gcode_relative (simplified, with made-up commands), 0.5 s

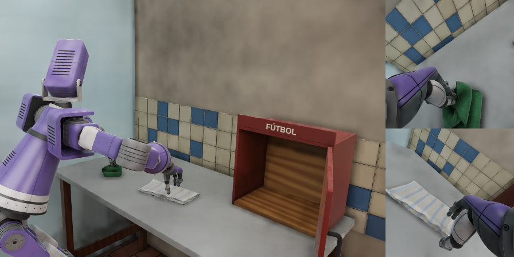R 459 -282 87, 13 5 -99, 92 36 14, 57, tips 15 11 125, 24 82 126, 6 82 125, -10 40 66. L 435 226 56, -3 0 -100, -99 -16 3, 0, tips 14 -39 125, 24 -47 124, 4 -50 127, -10 -43 55. Base. Camera -400 -1351 695, 65 72 -23, 75 -66 3

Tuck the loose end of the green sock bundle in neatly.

T1 G91 G1 X0.0 Y0.0 Z0.0 A0.0 B0.0 C0.0 S56.7
T2 G91 G1 X0.8 Y0.2 Z5.8 A0.0 B0.0 C0.0 S51.6
T2 M100 (thumb) -0.3 44.9 5.6
T2 M100 (index) 3.8 -41.0 4.0
T2 M100 (middle) 1.4 -44.3 3.9
T2 M100 (ring) 0.0 2.5 8.0
